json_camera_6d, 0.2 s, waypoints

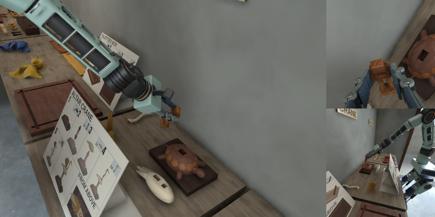R 32 9 847, 50 33 80, -1 93 -37, 37. Base. Camera 691, 6 -84 -55
{"arm": {"position": [0.032, 0.009, 0.847], "rotation": [0.863, -0.184, -0.470, -0.007, 0.927, -0.375], "gripper": 0.037}, "base": [0.000, 0.000, 0.000]}

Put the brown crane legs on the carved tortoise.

{"arm": {"position": [0.049, 0.008, 0.823], "rotation": [0.795, -0.478, -0.372, 0.245, 0.816, -0.524], "gripper": 0.000}, "base": [0.000, 0.000, 0.000]}
